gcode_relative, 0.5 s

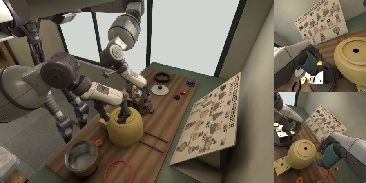R 745 -217 196, 0 1 -100, 86 51 1, 27, tips 22 34 153, 33 82 155, 9 82 155. L 721 1 111, 0 0 -100, -94 -34 0, 13, tips 22 -44 152, 34 -76 154, 8 -78 153. Base. Camera 1026 -507 629, -40 67 -62, 87 50 -2

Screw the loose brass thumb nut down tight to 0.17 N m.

T1 G91 G1 X0.0 Y0.0 Z0.0 A0.0 B0.0 C0.0 S27.8
T2 G91 G1 X-0.8 Y1.6 Z-0.2 A-0.1 B0.3 C-29.7 S0.0
T2 M100 (thumb) -1.1 -0.2 1.1
